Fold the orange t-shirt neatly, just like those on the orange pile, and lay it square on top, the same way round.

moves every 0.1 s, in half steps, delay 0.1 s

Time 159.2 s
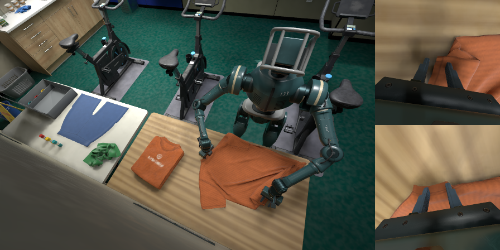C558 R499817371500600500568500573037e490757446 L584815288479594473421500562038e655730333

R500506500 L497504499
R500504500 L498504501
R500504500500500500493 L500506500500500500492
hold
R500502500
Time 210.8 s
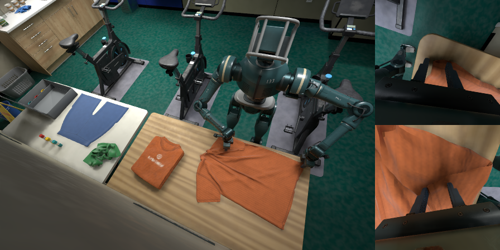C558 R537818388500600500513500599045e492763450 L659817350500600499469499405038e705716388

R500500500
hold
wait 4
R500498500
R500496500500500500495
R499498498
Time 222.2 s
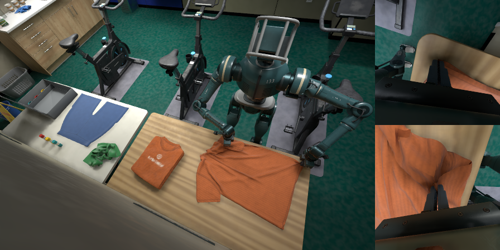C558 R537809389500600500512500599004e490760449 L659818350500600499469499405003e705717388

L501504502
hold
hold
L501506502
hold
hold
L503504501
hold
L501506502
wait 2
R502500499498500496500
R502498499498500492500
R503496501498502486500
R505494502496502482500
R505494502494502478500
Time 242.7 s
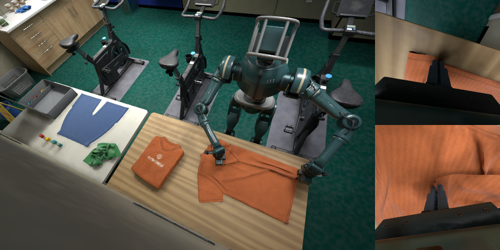C558 R519815356500600500507500600004e494741426 L646815324500600500464500407003e689724373

R498496490 L496496491
R500496491500500500519 L496496491500500500517
R500494491 L497494493
R498492492500500500504 L497492495500500500504
R499492494 L497492495
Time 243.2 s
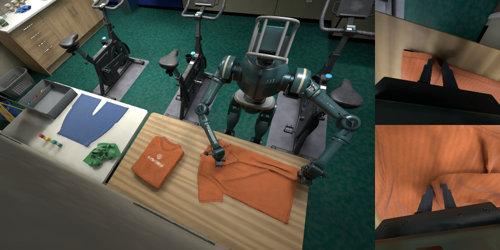C558 R519813354500600500507500600023e495741424 L645814322500600500464500407022e688724372

R498486496 L498486496
R499476498 L499478498
R498464501500500500504 L499466498500500500503
R498454505 L498454496
R496454511499504498500 L499450494498506501500
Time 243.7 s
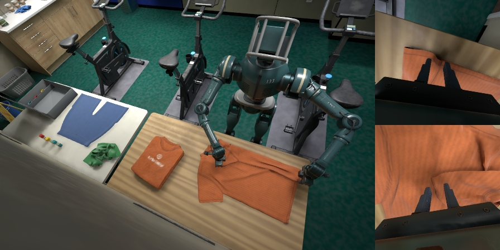C558 R519808353500600500507500600030e494738423 L645809321500600500464500407029e689722372

R495466518498512496500e469484519 L496456491496518500500
R493476528498518496503 L493464485496528500503
R491480537497522495500 L489468481494532501500
R489484547497522495500 L486472475494532501500
R488486554497522495500 L485474472494532501500
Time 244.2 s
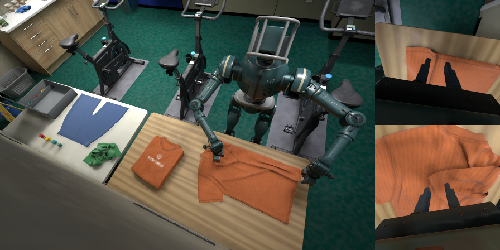C558 R517799359503600497519502598033e485735430 L643797318499600496448497415032e691718373

R487488557497520495504 L482478471494532501500
R486490559497520495500 L482482471494532501500
R488492560498522492500 L484482470494532501503
R490494560498522492500 L482484471492532502500
R493496556497520495503 L485486472492532502500
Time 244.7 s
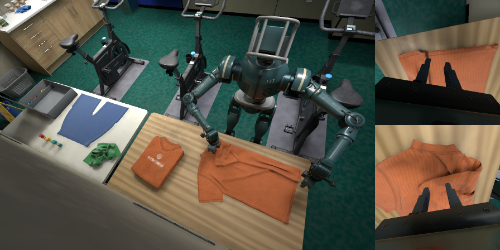C558 R513796374508599493538503592037e474736445 L639791310497600491425492435033e688718370

R495498551497518495500 L485488476493532499500e486492489
R495500546497518495500 L487488477492532497500
R496500544497516495500 L488490479490532498500
R498502543497514493500 L488492479490530498500
R499502540497512493500 L488490479492530497500
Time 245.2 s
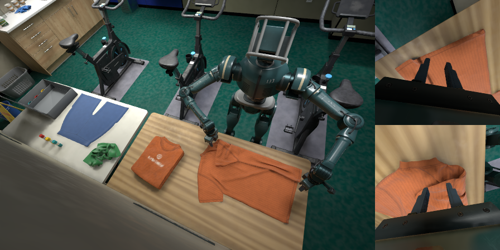C558 R512796388512599489554503584040e468735460 L635788304494599485409488461035e685717368

R499504540497512493500 L486490480491530495500
R498504538497514495500 L487492482489530496500
R499506540497514495500 L490492483489532496500
R501508539497514493500 L490492483491532495500
R501510537495514494500 L487492482492530497500
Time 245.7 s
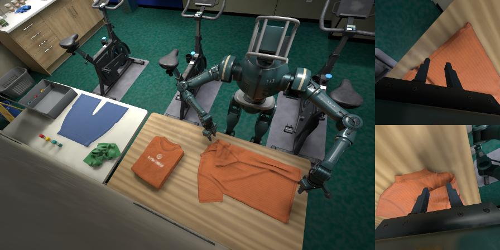C558 R511797399516597484564502577040e465734473 L632786298492597478401489489035e683716367

R501510537496514495500 L487494482492530497500
R502510534497512495500 L489496485492530497500
R503510530497512495500 L490498487492526497500
R502510523497510495500 L491498491492520497500
R501510517498506496500 L495500494495516498500
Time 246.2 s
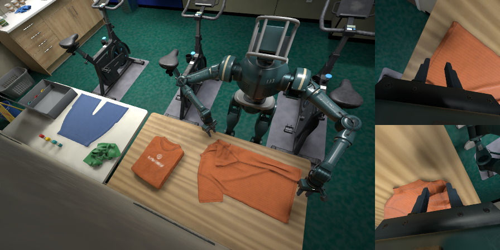C558 R512799408519596478573501568040e464731484 L629784294488596474402493517035e681717366

R501506511499504498500 L498500496497510499500
L499500498
hold
hold
R499502498497498497500
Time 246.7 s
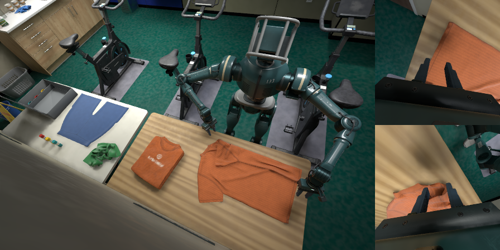C558 R512801411520595477576500565040e464730487 L628784293487595472403494525035e681717366

R496502495493498494506
R491504495491498491500
R490506493488496488510
R490508493484494485500
R488508492483492482506
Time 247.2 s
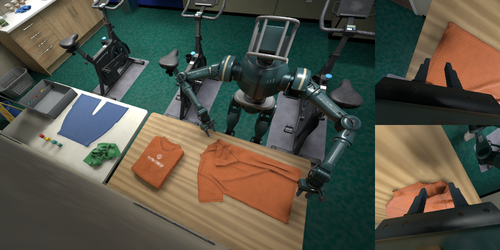C558 R511801410527592471574499567051e464729490 L628784293487595472403494525035e681717366

R487508491482492480500
R485508491483494482505
R486506493481494482500
R486506493481494482506
R485506491481494482500
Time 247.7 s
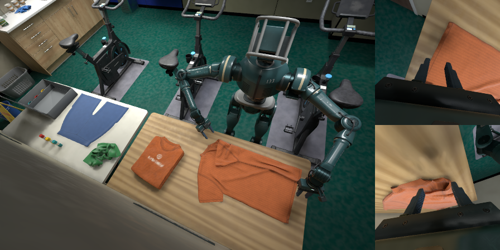C558 R507804407545579458569498572067e464726496 L628784293487595472403494525035e681717366

R485506491483492482505
R488506492482492480500
R488506492480494481505
R488504492482494484500
R489502494485496487500
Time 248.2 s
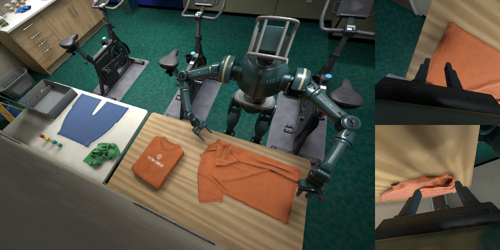C558 R503806405560562449565499576079e465730497 L628784293487595472403494525035e681717366

R491502495489496490500
R495502498491498491500
hold
R500500500
hold
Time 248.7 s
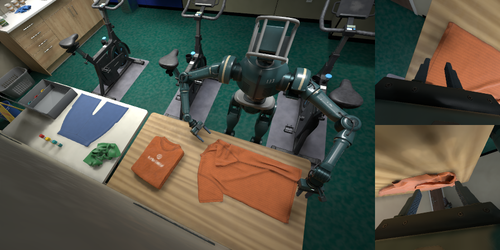C558 R501806404566553446563500577079e467735497 L628784293487595472403494525035e681717366

hold
R508498498501496502497
R517494499503492505491e493490490
R528488498505490506500
R534486498506488508490
R544488495507484510500
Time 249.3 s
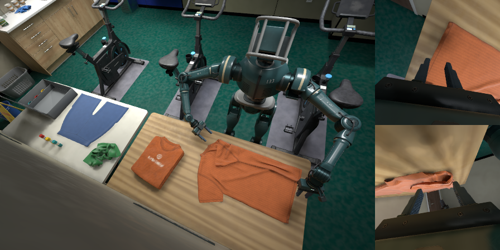C558 R505805404567556450560500580070e466733496 L628784293487595472403494525035e681717366

R549490491508482512493
R551494487508484512500
R551500486508488512500
R552506485508490512500
R552510483508490512497
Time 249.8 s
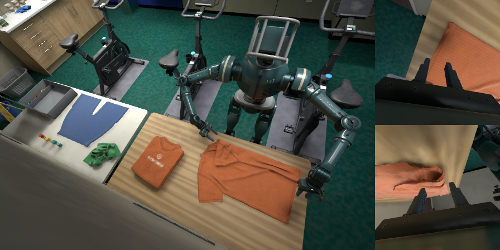C558 R519803401566567465547500588054e465734489 L628784293487595472403494525035e681717366

R551514481507492510500e502514453
R546516481505494511500
R541522483504494509500
R534526489503496505500
R526534490
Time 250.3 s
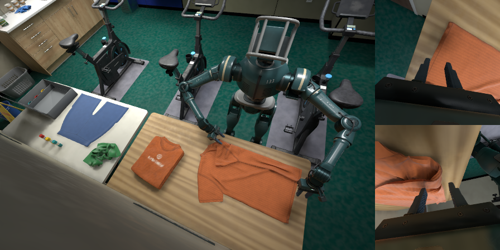C558 R531807397561574473541500591051e467739477 L628784293487595472403494525035e681717366

R518538492
R513532494
R507524497
R504514498
hold
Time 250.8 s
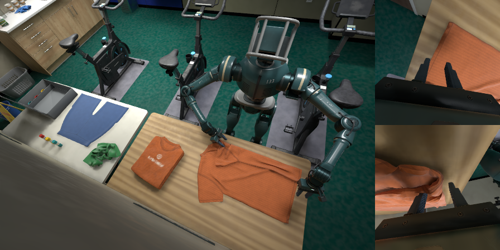C558 R535815395561574473540500591051e470745472 L628784293487595472403494525035e681717366

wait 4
R502502499
hold
R503504501
R503504501
R502504499
R502502499
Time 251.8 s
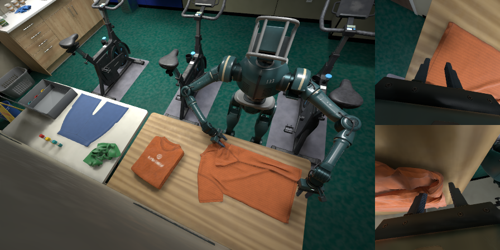C558 R536816395561574473540500591051e470745472 L628784293487595472403494525035e681717366

hold
hold
hold
R500502500500500500492
hold
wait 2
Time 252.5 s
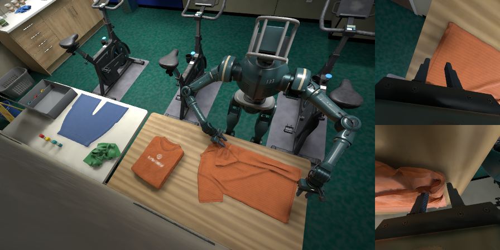C558 R536816395561574472541501591043e470745472 L628784293487595472403494525035e681717366

R503502501502500499493
hold
hold
R501502502500500500497
hold
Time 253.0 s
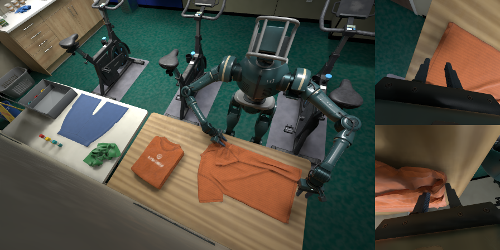C558 R536816395561574473541500591036e470745472 L628784293487595472403494525035e681717366

hold
R502504499501498502495
hold
R501502502502500499500
hold
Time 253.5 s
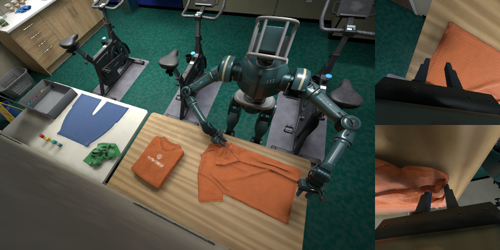C558 R536816395561575473540501592029e470746472 L628784293487595472403494525035e681717366

R503504501500500500492
hold
R502502504
hold
R501504502502500499492
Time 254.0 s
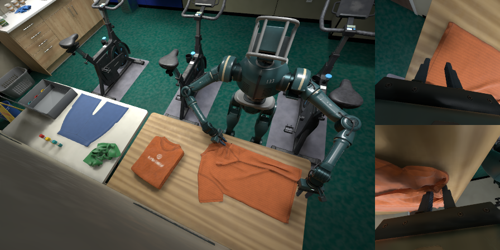C558 R536816395561574472540501592021e470746472 L628784293487595472403494525035e681717366

hold
R503504501
hold
R501504502501500502494
hold
R500504500500500500495
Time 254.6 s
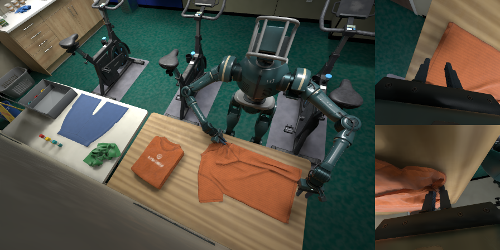C558 R536816395561574473540500591009e470746472 L628784293487595472403494525035e681717366

R500504500500500500495
hold
hold
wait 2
R500498500
R498494501
